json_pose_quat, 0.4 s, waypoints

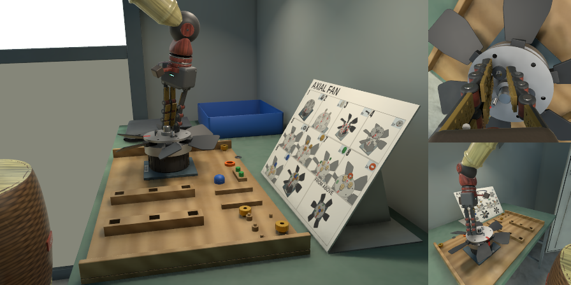R 549 150 142, -15 17 -97, 60 -77 -23, 20. Base. Camera 416 -909 387, 23 93 -28, 97 -24 -3
{"arm": {"position": [0.549, 0.150, 0.142], "rotation": [0.106, -0.939, -0.323, 0.042], "gripper": 0.020}, "base": [0.000, 0.000, 0.000]}

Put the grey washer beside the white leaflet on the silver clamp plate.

{"arm": {"rotation": [0.107, -0.939, -0.323, 0.041], "gripper": 0.026}}
